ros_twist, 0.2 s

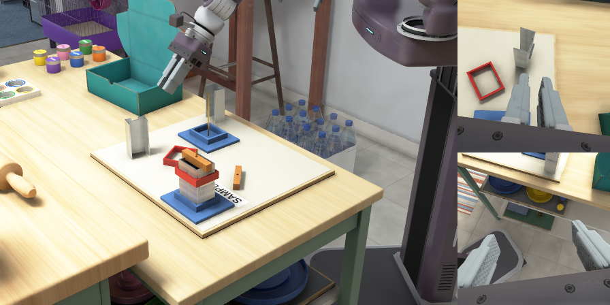R 272 -215 1075, 39 56 -73, 88 -45 13, 94. L 633 134 976, 56 32 -76, 49 -87 -1, 16. Base. Camera 605 1478 1532, -8 -87 -48, -100 8 1

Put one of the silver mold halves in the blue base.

right_twist: {linear: {x: -0.001, y: -0.002, z: 0.000}, angular: {x: 0.00, y: 0.00, z: 0.00}}
right_gripper: {position: 0.094}
left_twist: {linear: {x: 0.070, y: 0.073, z: 0.021}, angular: {x: 0.04, y: -0.11, z: -0.20}}
left_gripper: {position: 0.029}
cmd_vel: {linear: {x: 0.000, y: 0.000}, angular: {z: 0.00}}
